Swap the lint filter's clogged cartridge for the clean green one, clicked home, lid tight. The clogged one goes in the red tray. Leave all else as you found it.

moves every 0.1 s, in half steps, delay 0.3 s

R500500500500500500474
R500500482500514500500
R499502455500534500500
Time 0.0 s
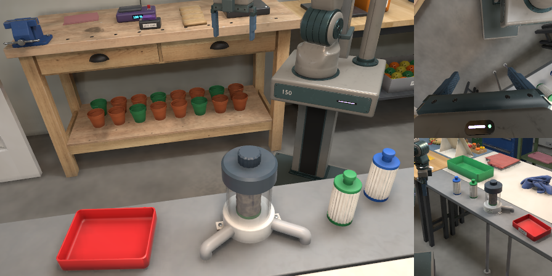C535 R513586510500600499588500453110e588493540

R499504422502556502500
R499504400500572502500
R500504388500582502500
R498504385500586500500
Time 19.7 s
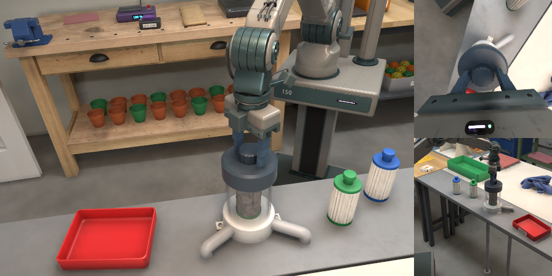C535 R513609391500600500559500419060e549529467

R500500500500500500490
R500500500500498500490
R500500500500472500490
R500500500500430498500
R500500500502400498500
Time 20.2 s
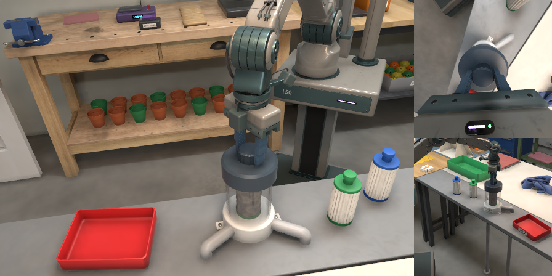C535 R513609391500600500559500419047e549529467

R500500498502392498500
R500500498502390498500
R500500498500390498500
R500500498500390498500
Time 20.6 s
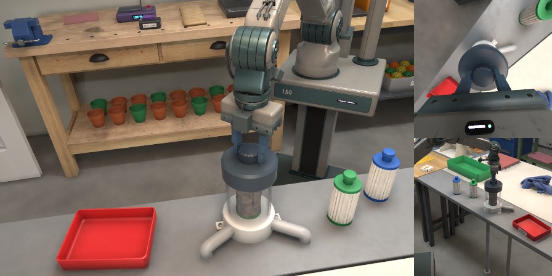C535 R513609391500600500587500451047e547529468

R502500498502392498500e471512511
R502500498503392496500
R502500498503390496500
R502500498503390496500
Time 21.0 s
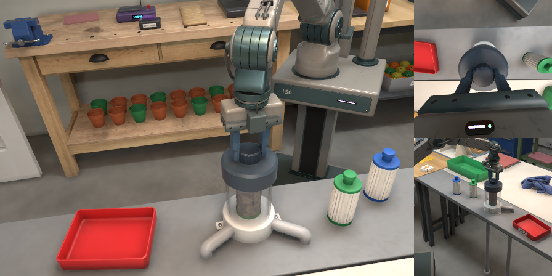C535 R512608391499600499596501528047e543530470

R504500499503390496500
R504500499503390496500
R504500501505390497500
R504500501505392497500
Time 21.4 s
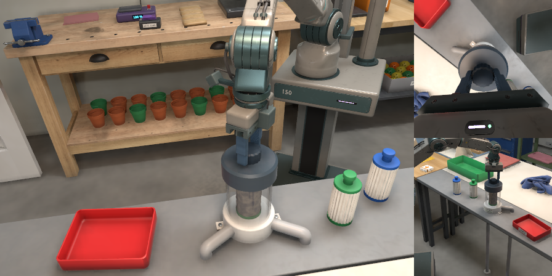C535 R512608391499600499547501588047e537532473

R504500501504392499500
R504500501504390499500
R504500501504390499500
R504500501504418499500
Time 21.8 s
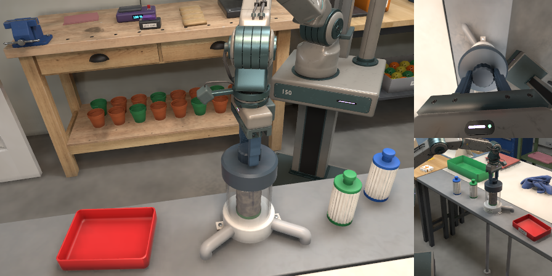C535 R512608390500600499470501595047e533534474

R504500501504460501500
hold
hold
R502498502
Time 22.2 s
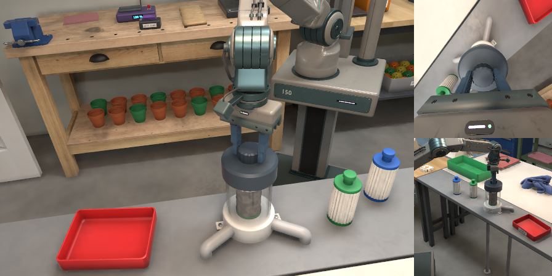C535 R512607390500600499414501551047e529537475

R502474502500502498500
R498448502500504498500
R481442504500512500500
R464456507500520500500
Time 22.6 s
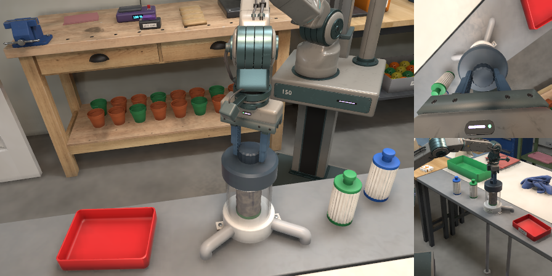C535 R512607390499600499412499547047e530537475

R447476508500528500500
R437488510500534500500
R433498511500536500500
R431500511500536500500
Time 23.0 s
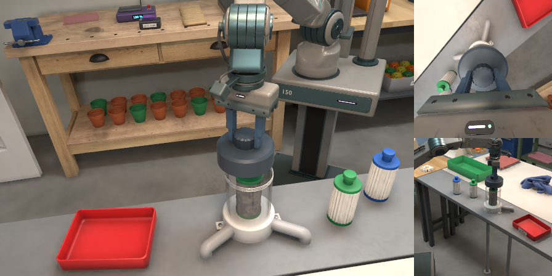C535 R509598391500600500415500553047e531535476

R430500513500538502500
R433502511500538502500
R433510511502536502500
R437522510502534500500
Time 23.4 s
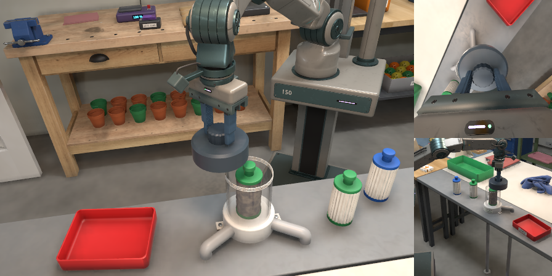C535 R495596394501600500431501573047e528540474

R447552508500528500500
R462578507500520502500
R479598504500510502500e471530511
R494604501
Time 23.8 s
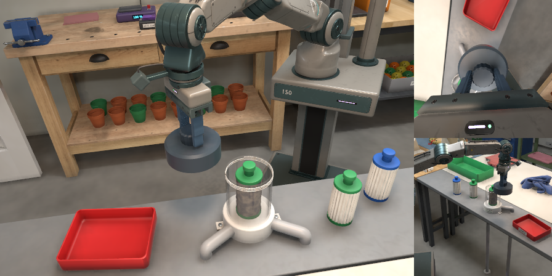C535 R481599396500600500453500588047e525548470

R500608502
R502608502
R502606500
R500600500
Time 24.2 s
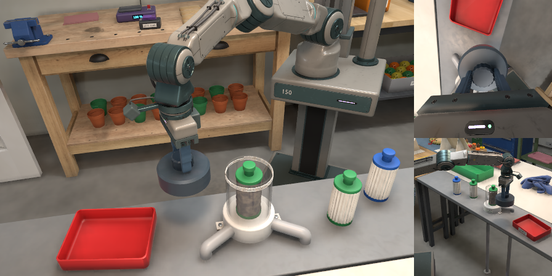C535 R475618397500600500462500592047e520555471

R500578502
R502554500
R502536502
R500526500
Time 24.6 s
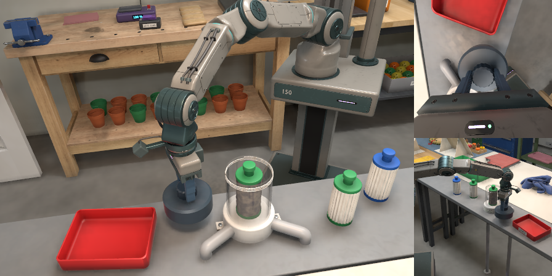C535 R475640397500600500462500592047e517563471

R500514500
R500512500
hold
hold
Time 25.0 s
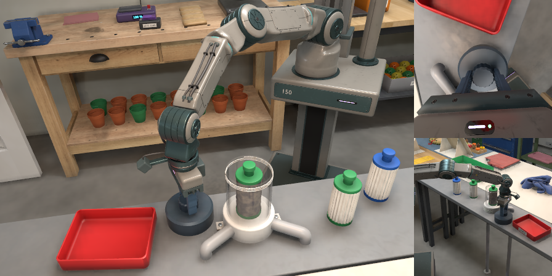C535 R476648397500600499462501592047e516567470

R498500498500500500500
hold
R500500500
hold
hold
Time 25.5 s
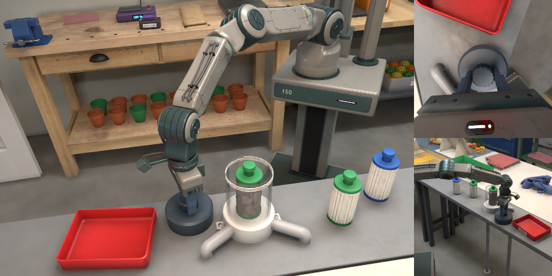C535 R475648396500600499462501593047e516567471

hold
R500502500500500500515
hold
hold
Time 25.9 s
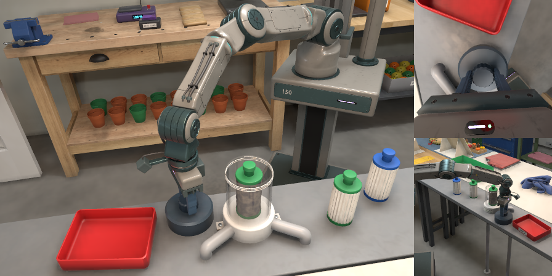C535 R475648397500600499462501592047e516567471

hold
R500496500
R500472500502500500500
R500442500
R500414500
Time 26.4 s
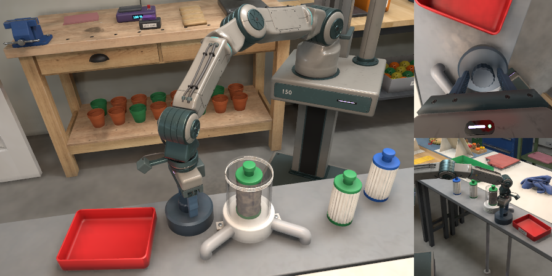C535 R475649397500600499462501592062e516567471

R500398500
R500390500
R502388498
R513396496497496506500
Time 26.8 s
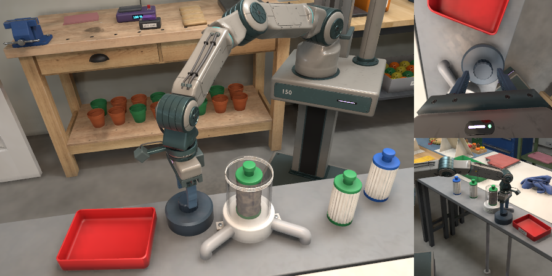C535 R476638397500600500462500592062e518562471

R528408493493492513500
R544432492490486520500
R555458490489484524500
R561480490487482526500e532418543
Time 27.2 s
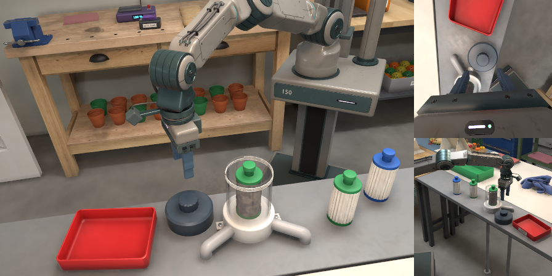C535 R476616396498600499461501592062e521552473

R565492488485480526500
R565496488483480525500
R566496486481482525500
R568494487481482525500
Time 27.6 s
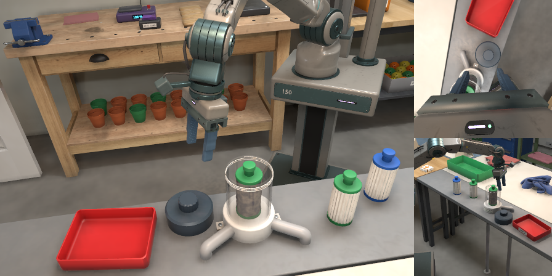C535 R487606394482598490451500587062e528533481

R566496486481482525486
R555506488484484521500
R545522490487486516500
R527540495492492509500
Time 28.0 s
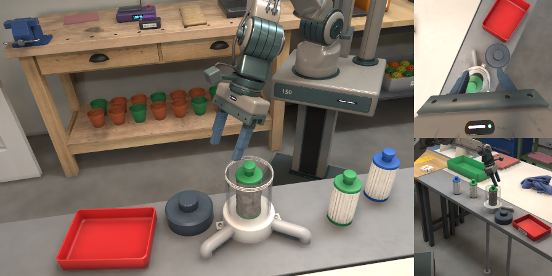C535 R502605392466590474440500580062e538520486

R513552498495496503500
R502550500
R500536500
R500516500
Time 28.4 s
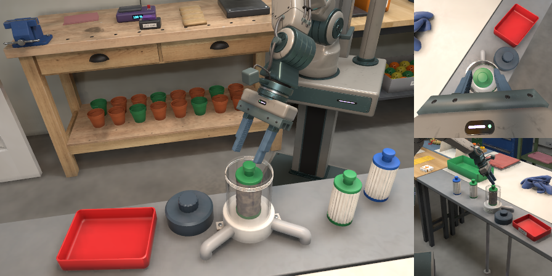C535 R511609390458583462432500574048e546515485

R500506500
hold
hold
R500502500
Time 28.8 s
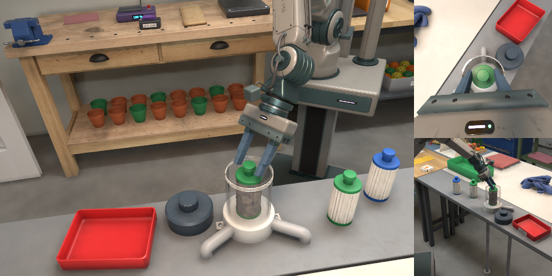C535 R512617390459582461432500573048e546517481

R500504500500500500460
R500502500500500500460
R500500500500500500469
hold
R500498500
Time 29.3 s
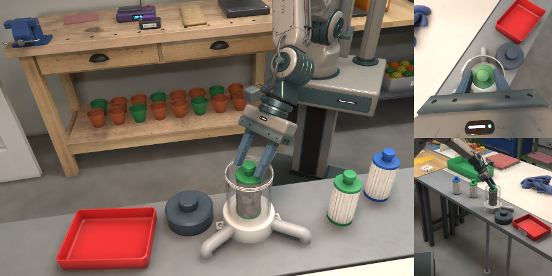C535 R511618390459582461432500573031e546518481

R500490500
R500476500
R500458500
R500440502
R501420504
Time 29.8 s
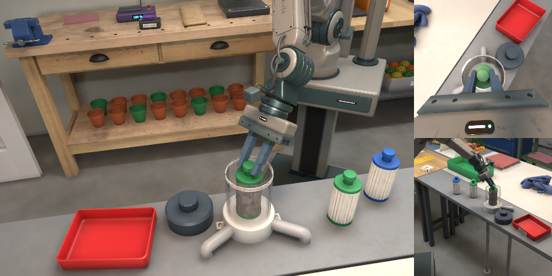C535 R511618389459583462432500573027e546518481

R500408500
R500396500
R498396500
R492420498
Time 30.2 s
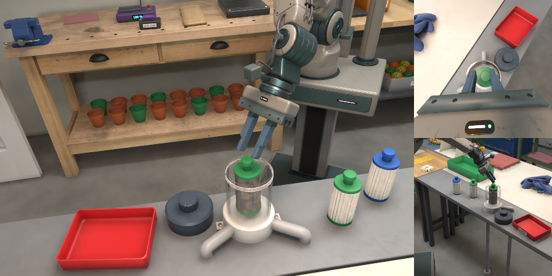C535 R511604390458582461432500573028e547514486

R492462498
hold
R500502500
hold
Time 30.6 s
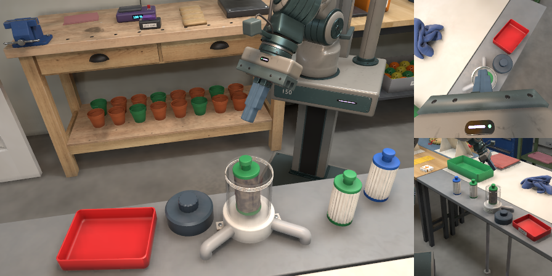C535 R511585390458582461432500573000e549509493

R500504500500500500540
R498524500500500500540
R498546502500500500540
R499566504
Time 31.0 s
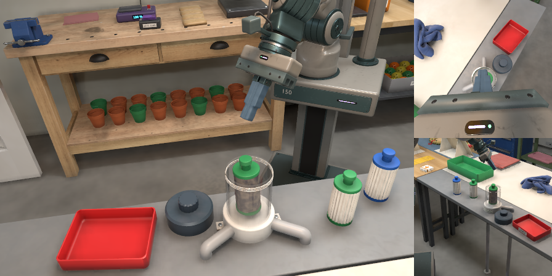C535 R511585390458582461432500573000e549509493

R499574504
R499580504
R500578502
R500568502
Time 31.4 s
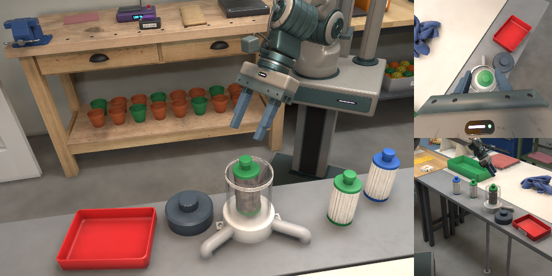C535 R510595390459582461432500573051e548510491

R500554502
R500538502
R502526500
R500512500
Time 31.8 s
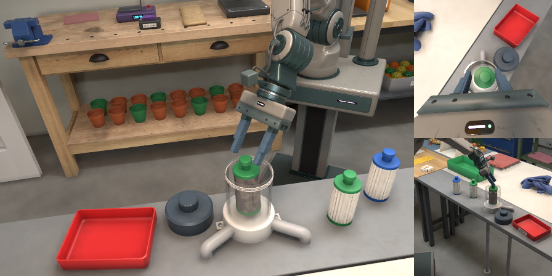C535 R510611390459582461432500573051e547514485

hold
R500500500
hold
R502500498500500500492
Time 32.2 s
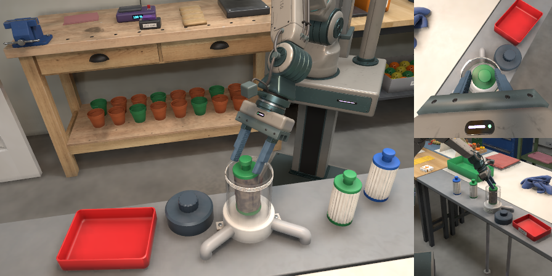C535 R510615390459582461432500573051e547516482

R505500497
R507500493500498500460
R507500495500498500460
R505500497500500500490
R502500498500500500490
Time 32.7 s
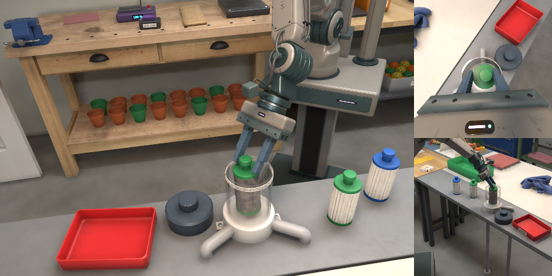C535 R511615390459582461432500573030e547516482

R500496500500500498490
R500486500
R500472500
R500456500
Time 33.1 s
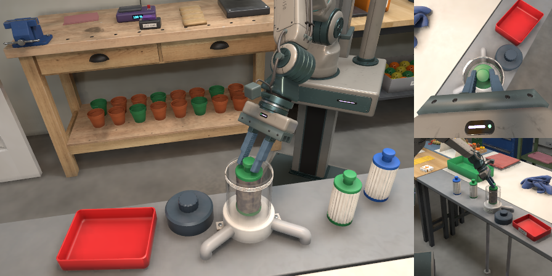C535 R511615389458582462431499573027e548517481

R500440502
R498418502
R498402500
R498396500
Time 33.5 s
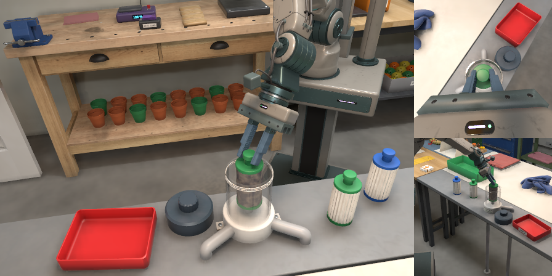C535 R512609389459583462431500573027e547515484

R496402499
R484424499
R462452497
R434482493
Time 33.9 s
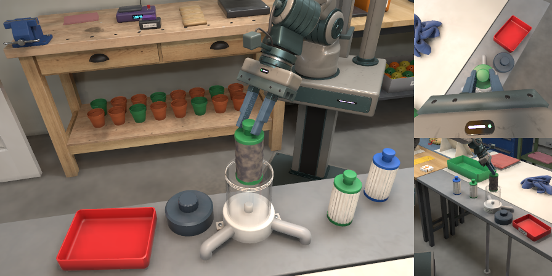C535 R511589390459583462431500573027e549510491

R410502491
R396514490498502500500
R394522491500506502500
R400534493500510502500e448552475
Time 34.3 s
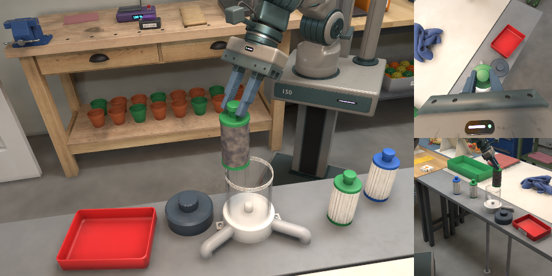C535 R502580389459583462431500573027e547510493

R406548492500512502500
R407558494500514500500
R412562493500516502500
R414564493500518502500
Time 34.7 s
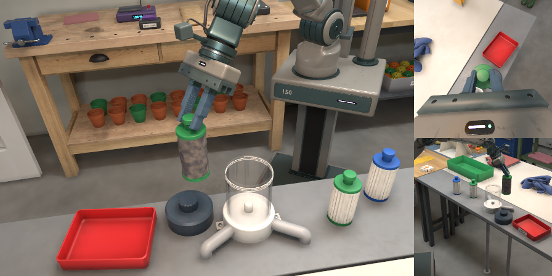C535 R480586387457583464435500576027e536519489

R414564493500518502500
R416562494500518502500
R420558492500516502500
R434548495500514502500
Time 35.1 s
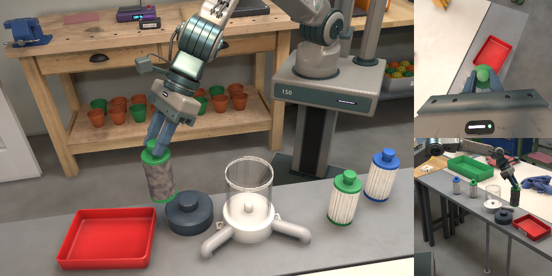C535 R460599386453583469445500583027e527533481

R452536497500510502500
R476518497
R492504498
hold
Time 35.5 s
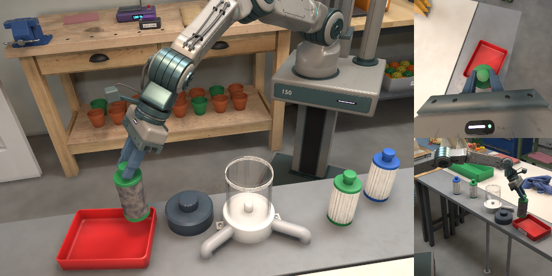C535 R444611385450583475455500589027e522550473

hold
hold
R500504500
R500528500
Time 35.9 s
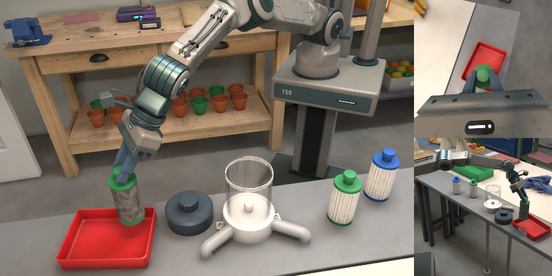C535 R442612384449582475456500590027e521555471

R500556500
R502566500
R502558500
R502542500498500500500
R500532500
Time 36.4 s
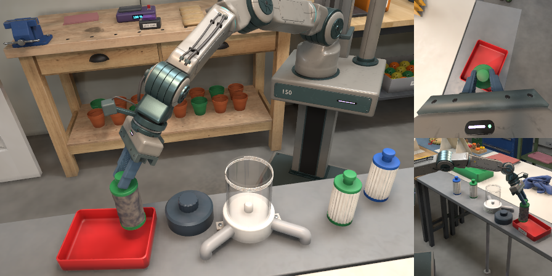C535 R442618384449582475456500590027e521557470

R500516502
hold
hold
hold
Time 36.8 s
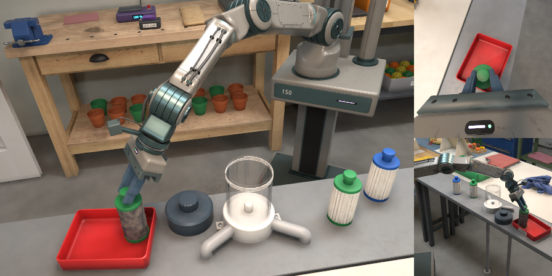C535 R442628384449582475456500590027e520560470

R500504500502500498535
hold
hold
hold
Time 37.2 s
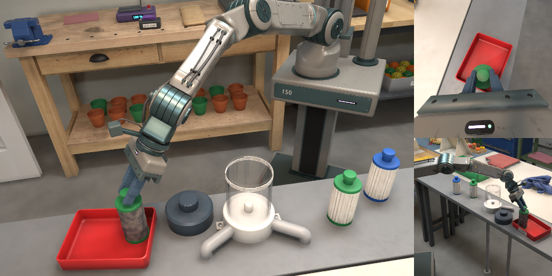C535 R442628384449582474456500590027e520560470

R500480500
R500446500
R506418501
R520410502500498498500
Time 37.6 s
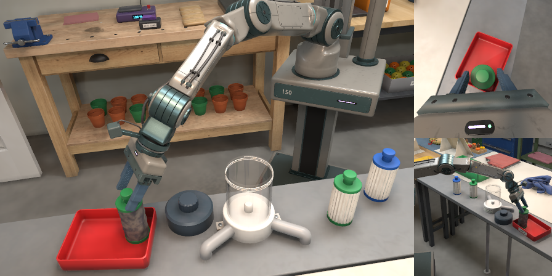C535 R442629384450583475456500590062e520561469

R545424501501494494500
R573450504504490491500
R597478507507486487500
R607496507509484485500e515442527
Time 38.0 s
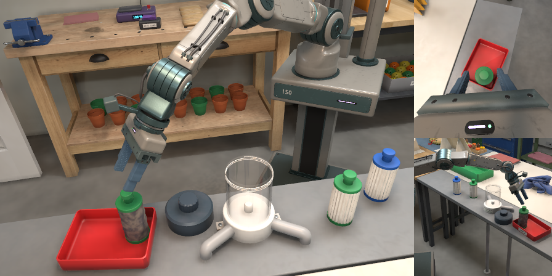C535 R445612384451583475454500589062e521554471

R611504505509484485500e516452523
R613506506509484487500e519456518
R613506506509484487500
R613504506511484486500
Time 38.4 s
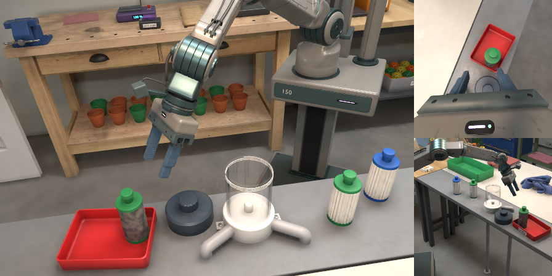C535 R466608385461588474445500584062e525540477

R613506506511484486500
R613506506511484488500
R613504508511484488500
R613504506511482488500
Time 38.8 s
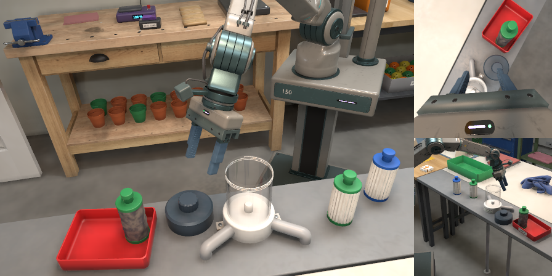C535 R490609386471593476436500577062e530531480

R613506506513482488500
R613506508513484488500
R613504508513484488500
R611502507512484490500
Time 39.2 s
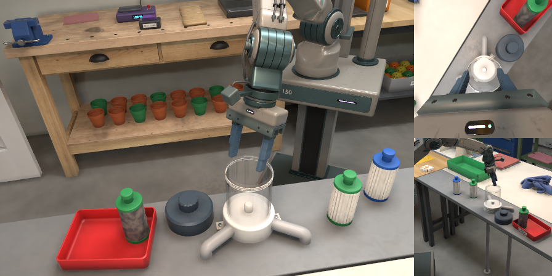C535 R513610388482596480427500568062e535526481

R611504507512484490500
R613504508512484490500
R611504507512484490500
R611504507514484492500
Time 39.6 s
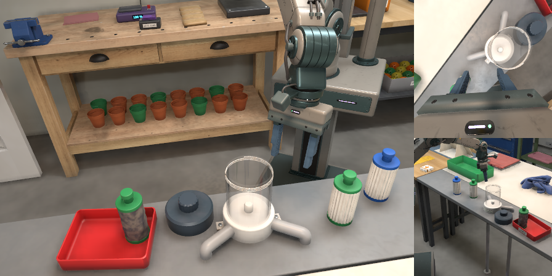C535 R537611389491599487419500559062e540524479

R600504507514486492500e521512474
R586502507511488494500e517512477
R556502505507490495500
R526500501
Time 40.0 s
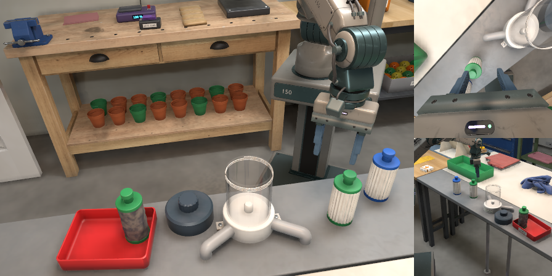C535 R560612391498600496413500549062e546523474

R506500499
hold
hold
R493530503500500500488
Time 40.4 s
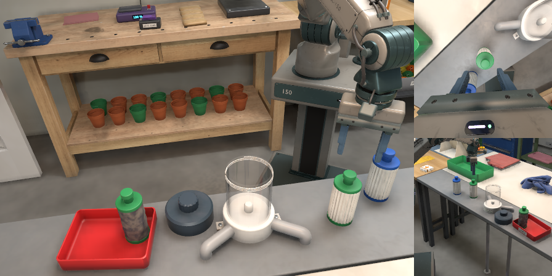C535 R570612391500600500410500544062e548525471

R489558504
R491574502
R498568502
R500554502
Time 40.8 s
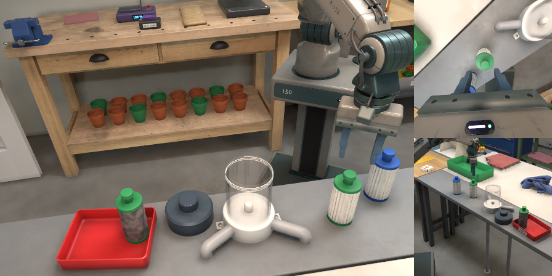C535 R570616392500600500410500544050e548526470

R500534500
R500516500
hold
hold
